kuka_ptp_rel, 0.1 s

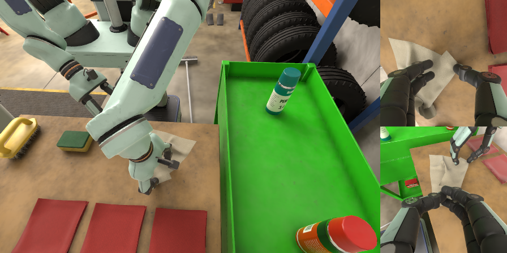R joints -33 46 -6 126 135 25 -95, 499 164 882, 29 64 -71, 91 -42 0, 0, tips 0 -4 173, 15 4 176, -15 4 176. L joints 24 56 32 75 154 -87 37, 656 310 828, -17 4 -99, 96 -21 -17, 44, tips 0 33 176, 15 -33 178, -15 -33 178. Torso joints 491. Camera 872 433 1345, -60 -6 -80, -8 100 -2

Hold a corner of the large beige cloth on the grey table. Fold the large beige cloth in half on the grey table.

R: PTP_REL {A1 -0.01, A2 0.06, A3 0.08, A4 -0.21, A5 0.00, A6 -0.20, A7 0.18}
R: SET_thumb({thumb_x 0.0, thumb_y -5.1, thumb_z 3.4})
R: SET_index({index_x 0.0, index_y 4.4, index_z 2.6})
R: SET_middle({middle_x 0.0, middle_y 4.4, middle_z 2.6})
L: PTP_REL {A1 -0.63, A2 0.65, A3 0.21, A4 -0.78, A5 -0.20, A6 -0.60, A7 -1.06}
L: GRIP(45.3)
